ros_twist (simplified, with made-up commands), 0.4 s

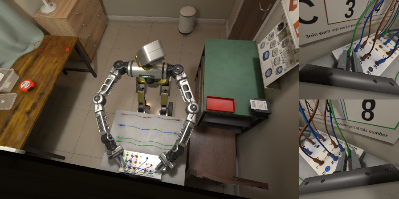R 717 -95 74, 64 56 -53, 66 -75 0, 14. L 721 156 73, 62 -57 -53, -68 -73 0, 15. Base. Camera 797 219 1265, -44 -15 -88, -16 98 -9

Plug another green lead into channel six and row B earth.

right_twist: {linear: {x: -0.116, y: -0.085, z: 0.098}, angular: {x: -0.63, y: 0.29, z: 0.24}}
right_gripper: {position: 0.014}
left_twist: {linear: {x: -0.114, y: 0.090, z: 0.099}, angular: {x: 0.65, y: 0.28, z: -0.26}}
left_gripper: {position: 0.015}
cmd_vel: {linear: {x: 0.000, y: 0.000}, angular: {z: 0.000}}
